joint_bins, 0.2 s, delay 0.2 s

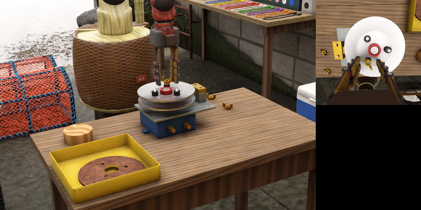R joints 19 23 28 84 0 45 -6, 613 -205 171, 1 0 -100, -23 -97 0, 51. Torso joints 265. Base. Camera 1846 -1271 727, -71 59 -37, 65 76 -4

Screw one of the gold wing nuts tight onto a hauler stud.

128 128 128 128 129 128 42 98 128 128 128 128
